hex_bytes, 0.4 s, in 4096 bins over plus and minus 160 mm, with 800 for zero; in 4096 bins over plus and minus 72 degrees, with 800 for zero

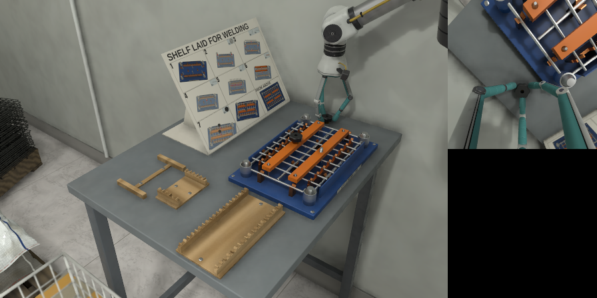R 301 619 1122, 0 100 0, -95 1 32, 32, tips 0 -23 202, 19 11 202, -19 11 202. Base. Camera 640, -2 55 84, 100 3 0

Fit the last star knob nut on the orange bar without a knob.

7F77FD77E800800800E74800800800800800800800800800800800800
